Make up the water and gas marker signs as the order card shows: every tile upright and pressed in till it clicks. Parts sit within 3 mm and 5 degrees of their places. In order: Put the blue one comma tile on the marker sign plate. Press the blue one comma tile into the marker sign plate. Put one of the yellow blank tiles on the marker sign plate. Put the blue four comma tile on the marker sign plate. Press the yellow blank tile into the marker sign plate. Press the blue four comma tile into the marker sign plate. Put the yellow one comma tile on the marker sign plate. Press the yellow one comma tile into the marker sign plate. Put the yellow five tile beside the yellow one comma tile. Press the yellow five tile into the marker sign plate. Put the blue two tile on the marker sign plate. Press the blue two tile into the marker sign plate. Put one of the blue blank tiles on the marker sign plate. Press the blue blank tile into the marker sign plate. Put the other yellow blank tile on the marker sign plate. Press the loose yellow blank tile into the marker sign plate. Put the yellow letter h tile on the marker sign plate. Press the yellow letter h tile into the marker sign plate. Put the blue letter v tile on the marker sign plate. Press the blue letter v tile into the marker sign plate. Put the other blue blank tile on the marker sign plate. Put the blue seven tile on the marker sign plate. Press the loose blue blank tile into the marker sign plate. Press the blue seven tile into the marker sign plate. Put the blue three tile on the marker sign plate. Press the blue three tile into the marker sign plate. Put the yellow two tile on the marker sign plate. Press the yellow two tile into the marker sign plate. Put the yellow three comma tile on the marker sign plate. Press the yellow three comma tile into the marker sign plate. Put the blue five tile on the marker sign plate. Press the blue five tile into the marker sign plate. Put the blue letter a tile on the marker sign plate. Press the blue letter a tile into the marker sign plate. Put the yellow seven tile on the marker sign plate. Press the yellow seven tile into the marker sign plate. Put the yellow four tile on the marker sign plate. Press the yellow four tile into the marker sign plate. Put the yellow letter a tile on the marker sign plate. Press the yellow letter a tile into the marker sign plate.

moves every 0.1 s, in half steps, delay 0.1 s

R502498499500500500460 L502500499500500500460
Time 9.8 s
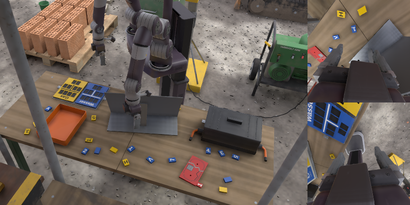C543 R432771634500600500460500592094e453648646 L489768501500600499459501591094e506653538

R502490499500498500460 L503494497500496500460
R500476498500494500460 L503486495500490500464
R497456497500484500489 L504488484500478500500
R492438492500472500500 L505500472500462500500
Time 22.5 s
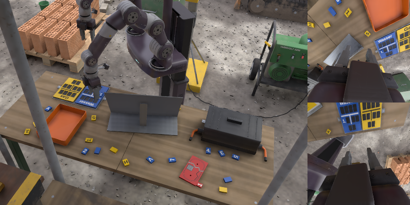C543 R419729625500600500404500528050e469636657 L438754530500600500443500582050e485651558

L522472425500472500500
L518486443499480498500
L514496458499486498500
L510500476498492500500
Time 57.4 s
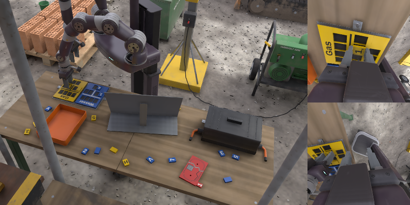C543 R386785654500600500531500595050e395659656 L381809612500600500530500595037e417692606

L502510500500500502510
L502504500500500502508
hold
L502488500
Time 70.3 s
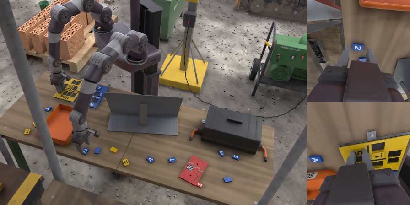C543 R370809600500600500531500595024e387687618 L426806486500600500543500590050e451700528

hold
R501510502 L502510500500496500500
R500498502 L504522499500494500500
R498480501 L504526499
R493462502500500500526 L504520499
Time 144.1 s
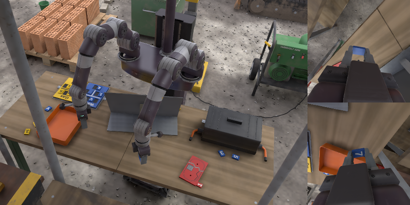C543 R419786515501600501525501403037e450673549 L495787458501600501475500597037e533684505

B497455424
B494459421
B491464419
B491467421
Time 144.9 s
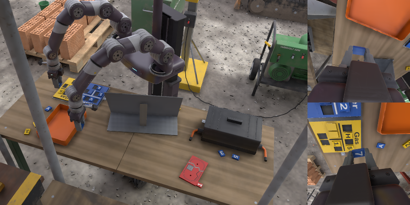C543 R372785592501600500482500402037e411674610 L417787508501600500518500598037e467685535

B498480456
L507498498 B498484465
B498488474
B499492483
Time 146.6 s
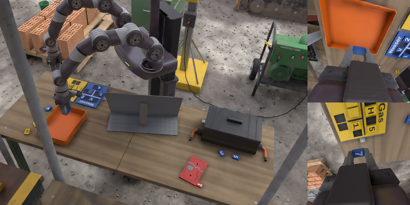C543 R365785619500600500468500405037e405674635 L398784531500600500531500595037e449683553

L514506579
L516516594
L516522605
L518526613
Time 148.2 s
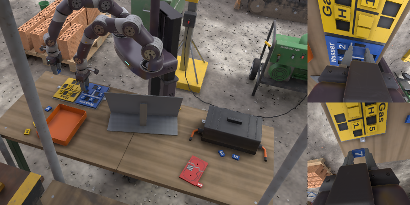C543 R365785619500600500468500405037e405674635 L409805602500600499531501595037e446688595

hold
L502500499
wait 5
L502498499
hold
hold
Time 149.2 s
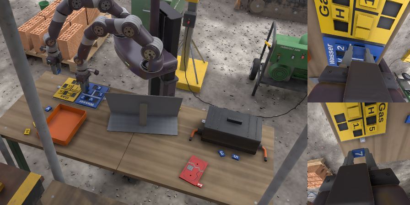C543 R365785619500600500468500405037e405674635 L409806603500600500531500595037e446689595

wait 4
L506504499502500500500
L510512500
L510516500
L506516499
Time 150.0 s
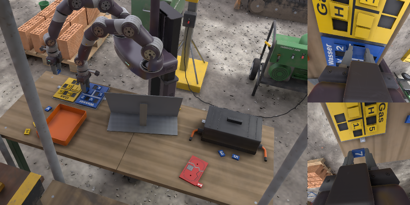C543 R365785619500600500468500405037e405674635 L410808603500600500530500595037e446690595

L502514499
L500510498500500502510
L502506499500500500508
L504500501500500500500
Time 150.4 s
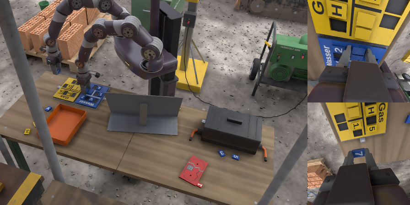C543 R365785619500600500468500405037e405674635 L410811603500600500531500595047e445693595

hold
L502496500
L502488499
L502478499
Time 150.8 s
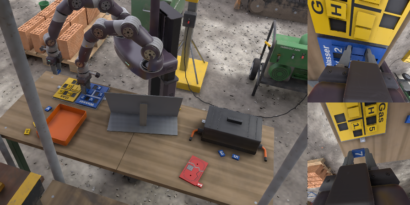C543 R365785619500600500468500405037e405674635 L410811603500600500531500595045e445693595

hold
L502494500
hold
L500498500500500500479
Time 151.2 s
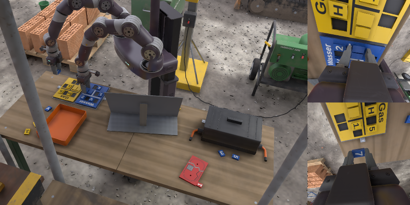C543 R365785619500600500468500405037e405674635 L410809603500600500531500595045e446691595

hold
hold
hold
L502504499
L502512499
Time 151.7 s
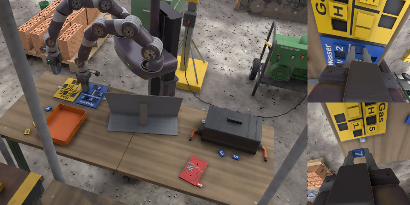C543 R365785619500600500468500405037e405674635 L410809603500600500531500595024e445691595

L502520499
L502522500
L504528501
hold
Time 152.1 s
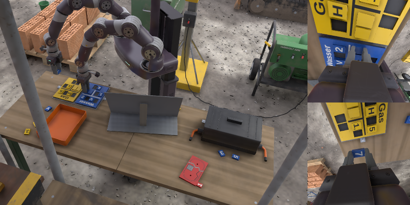C543 R366785619500600500468500405037e405674635 L410810603500600500530500595024e445692595

hold
hold
hold
hold
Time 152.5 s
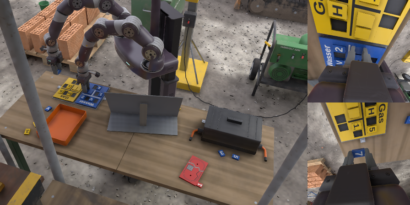C543 R366785619500600500468500405037e405674635 L410810603500600500530500595024e445693595

L502512500
L504498499
L510482494
R504494501 L520466486500498500526
R511482498 L537450476
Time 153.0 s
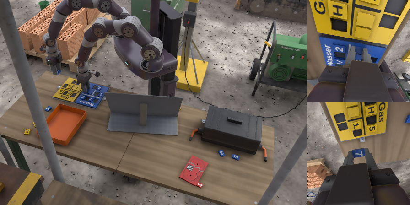C543 R364785619500600500468500405037e405674635 L410809602500600500531500595024e445691595

R518474494 L552440463500496500500
R538482489 L568432448500494500500
R560496482 L579426439500492500500
R581512472 L586422432500492500500
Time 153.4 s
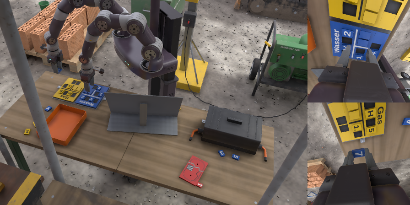C543 R368782618500600500468500405037e408670635 L420797595499600500528500596050e452677590

R598522468 L591422429500490498500
R609530465 L593422428499490498500
R616534462 L593422428499492498500
R618538463 L593422428499492498500
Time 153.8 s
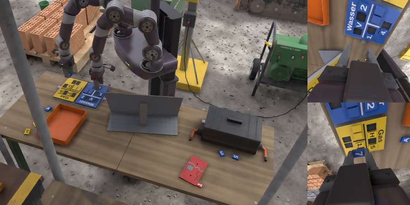C543 R387786611500600501468500405037e416668628 L437781580499600501521499598050e468660580

R616540464 L593424428499492498500
R609542467498498500500 L593422430499490498500
R600540471 L593422432499490496500
R582534475 L591422431499492496500
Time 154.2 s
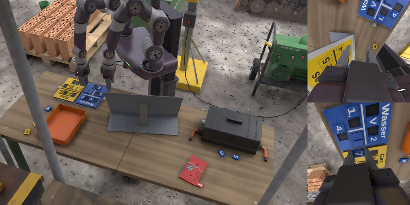C543 R411795603499600501469500405037e426671617 L456764564498600501515499599050e491646574

R566532481 L591422431499492498500
R544530488 L591422431499490498500
R524528493 L589424431499490498500
R509518496e502514492 L590432427499492496500e525474531
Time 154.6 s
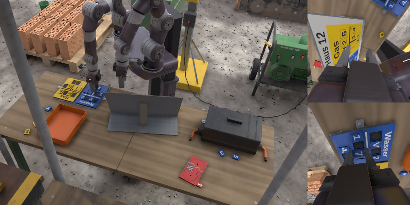C543 R425802598500600500469500405037e433677609 L475748549498600501509499600050e510637579

R504510501 L594440424499492496500
R500504500 L599452421499492496500
L604468418497492495500
L607488415497490497500
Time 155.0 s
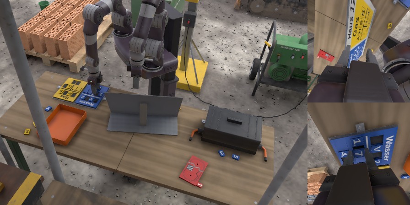C543 R426805597500600500469500405037e433680608 L495735533498600501503499600050e513634583

L607506413499490498500
L608522417499492496500
L608536419499492496500
L607548425499492498500
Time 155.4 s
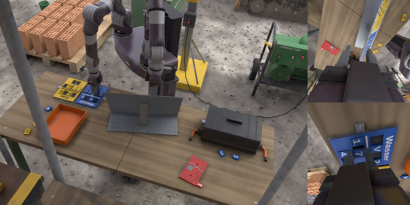C543 R426805597500600500469500405037e433680608 L517736515498600501497499600050e513635568

L607556431497492497500
L608562437497490497500
L606566443499490498500
L607572450499492498500
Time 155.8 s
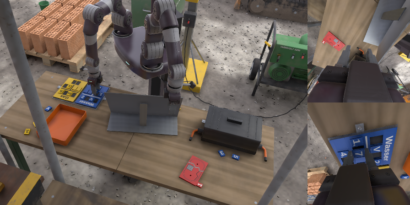C543 R426805597500600500469500405037e433680608 L539748499498600501490499600050e524642548

L607576456497492495500
L608580462497492495500
L608582469499490498500
L608584477499490498500
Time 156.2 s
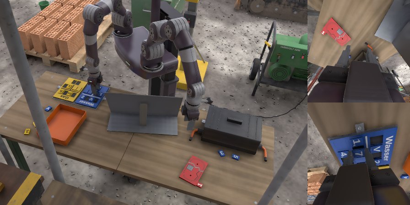C543 R426805597500600500469500405037e433680608 L561764489499600501484499599050e538657533

L607586483499492498500
L608588487500492490500
L607588493504492484500
L597584497506492483500
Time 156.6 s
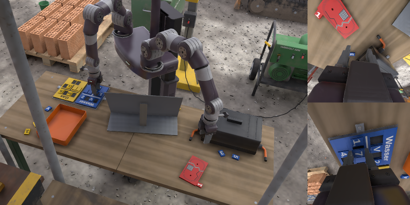C543 R426805597500600500469500405037e433679608 L583782485500600502478498597050e553676525

L589578499508490483500
L574568501505492487500
L559558502502494490500
L542544504
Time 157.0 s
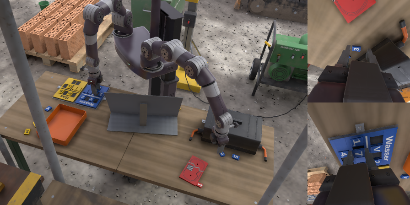C543 R426805597500600500469500405037e433679608 L601799484509599508472495596050e562697521

L528532503499496496500
L514520501
L505512503
hold
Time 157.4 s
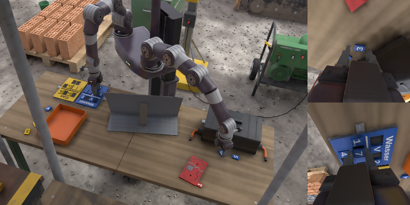C543 R426805597500600500469500405037e433680608 L608806484511599509469495595050e564708522

hold
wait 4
L498498501
R498500501 L495498503
hold
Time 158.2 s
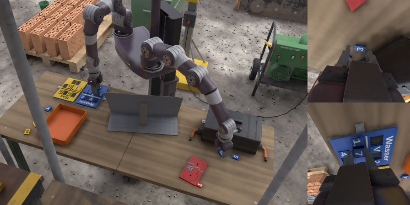C543 R426805597500600500469500405037e433680608 L608807484512599508469496595050e565708522

L497496503
hold
hold
L500498502
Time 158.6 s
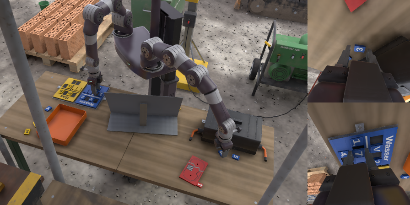C543 R426805597500600500469500405037e433680608 L608807485512599508469496595050e564707522

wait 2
R500508502
R499516504
R499518504
R498516501
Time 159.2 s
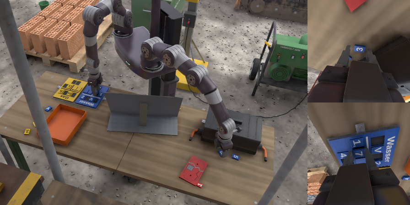C543 R426807597500600500469500405037e433681607 L608807485512599508469496595050e564707522

R498514501
R500510502500500500510
R500506502500500498508
hold
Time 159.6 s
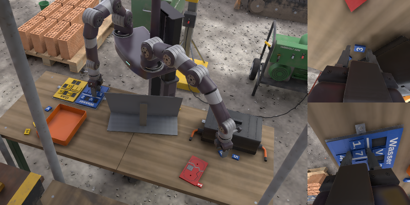C543 R426810597500600500469500405047e432684606 L608807485512599508469496595050e564707522

R500488502
R502478500
hold
hold
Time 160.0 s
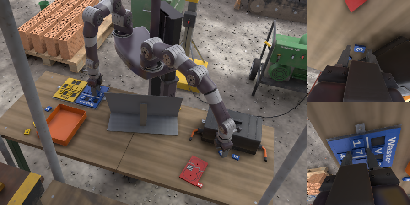C543 R426807597500600500469500405045e432682607 L608807485512599508469496595050e564707522

hold
R498500501500500500479
hold
hold
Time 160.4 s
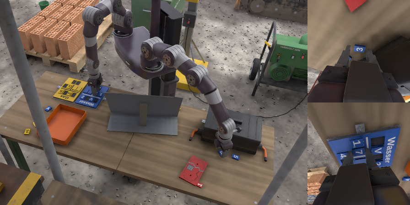C543 R426807597500600500469500405026e433682607 L608807485512599508469496595050e564707522

hold
R500504502
R500510502
R500516502
R500518502
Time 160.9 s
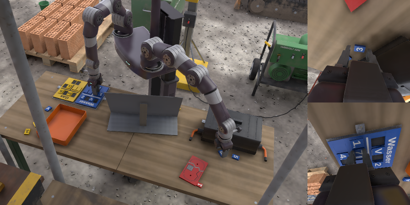C543 R426808597500600501469501405024e432683607 L608807485512599508469496595050e564707522

R500520502
hold
hold
hold
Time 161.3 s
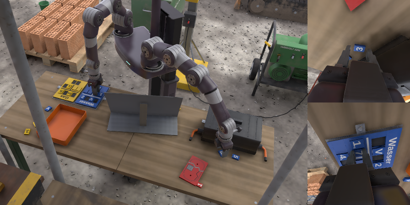C543 R426809597500600500469500405024e432684606 L608807485512599508469496595050e564708522

hold
R500510502 L504506507
R500498502500502500500 L511514515
R497486503500506500500 L507520512
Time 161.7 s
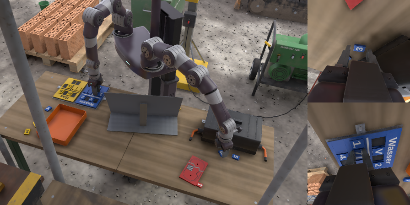C543 R426809597500600500469500405024e432683606 L609808486512599508469496595050e565708522

R494472507500514500526 L502518507
R483462519500530500500 L501514504
R470458532500546500500 L500508502
R455462551500566500500
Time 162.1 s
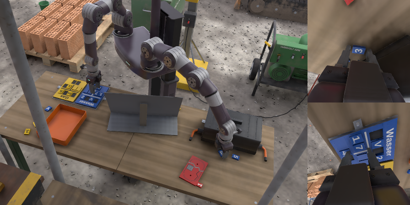C543 R424803600500600500454500411050e432679609 L610812487512599509469495595050e566712523

R443468565500582500500 L498498501500500500476
R435470573500592498500
R431470574500596498500 L500498502
R430470576502596500500
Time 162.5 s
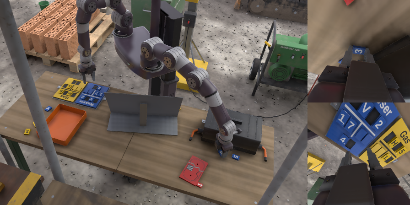C543 R412796613501600499412500453050e424671621 L610813487512599509469495595037e566713523

R432472576502596500500 L500496502
R432474578502596500500 L500486502
R430476578502596500500 L498474501
R428478577502596500500 L485464501
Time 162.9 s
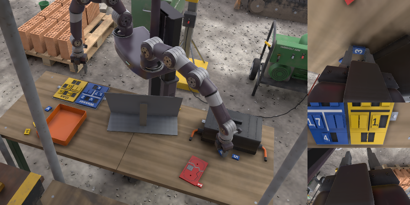C543 R398790629500600499402501521050e416666636 L610811487512599509469495595037e566712523

R428478577502596500500 L469456499500502502500
R429480580502596500500 L451444498497504503500
R429482580502596500500 L435434499496504507500
R433482574502596500500 L416420500493506513500
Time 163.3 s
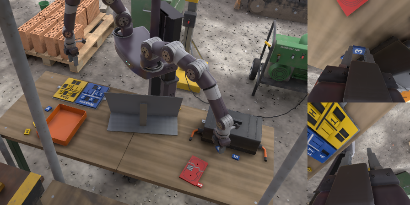C543 R384785645500600499439501580050e410664649 L602801486511599507471497596037e563700522

R438484567504594501500 L399412500492508517500
R447490557504582501500 L392408503492508515500
R458496547502568500500 L391408507495508513500
R470506532500550500500 L392408511498510508500
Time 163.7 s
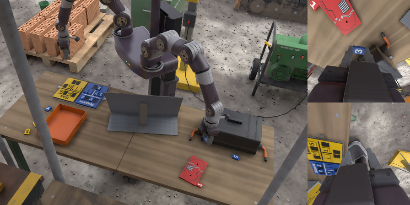C543 R373783659500600500499500600050e407665659 L582783486503600500476500597037e554678525

R483512521500532500500 L393408517501510504500
R491512510502516500500e499516504 L393410524501510502500e458448519
R497508505 L394410530501510502500
R500504502 L396410539500508502500
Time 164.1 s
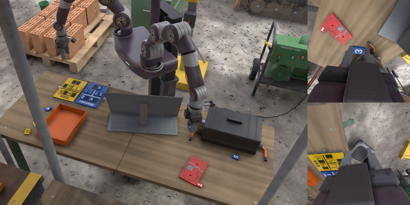C543 R369785662501600500520500598050e405668662 L560765490501600500483500599037e539659532

L399412545501508502500
R501500502 L399418554503510503500
L399422560501510502500
L401430569501510502500
